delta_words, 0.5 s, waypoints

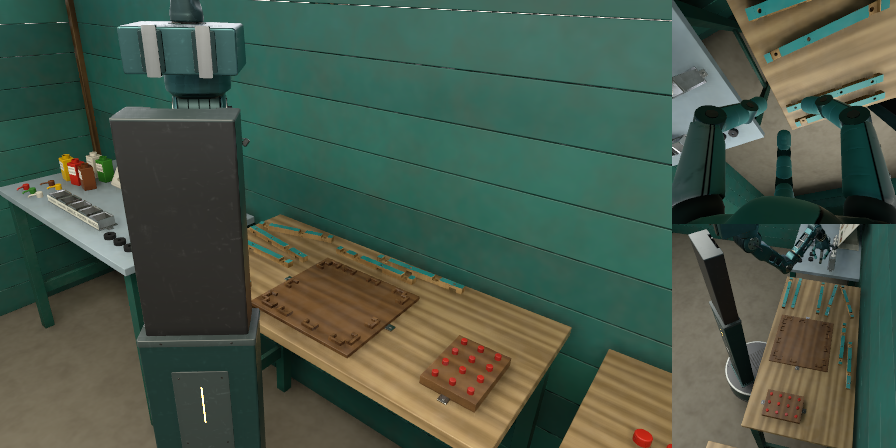R -365 587 1566, 0 100 0, -4 0 -100, 46, tips 0 -31 153, 27 16 153, -27 16 153. Base. Camera 836, 1 43 90, 100 -2 0

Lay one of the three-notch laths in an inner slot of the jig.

R right 1 tipaway 0 open 1t500499500i500499500m500501500 B593488348
